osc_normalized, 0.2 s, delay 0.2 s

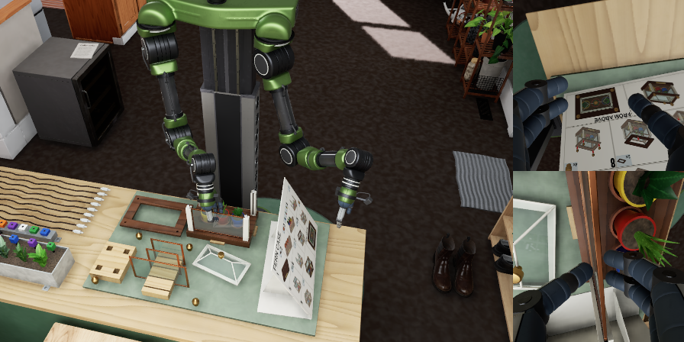R 476 94 975, -15 21 -97, -99 -1 15, 11, tips 0 -14 145, 12 14 147, -12 14 147. L 435 559 1039, 0 0 -100, 97 -24 0, 59, tips 0 39 145, 12 -38 147, -12 -38 147. Base. Camera 1564 462 2301, -71 -14 -69, -21 98 1

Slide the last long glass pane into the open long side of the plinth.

[0.002, 0.001, 0.085, 0.000, 0.000, 0.000, 0.54, 0.000, 0.000, 0.000, 0.000, 0.000, 0.000, 0.000, 0.000, 0.000, 0.000, 0.000, 0.000, 0.000, 0.000, 0.000, 0.05, 0.000, 0.000, 0.000, 0.000, 0.000, 0.000, 0.000, 0.000, 0.000, 0.000, 0.000, 0.000]
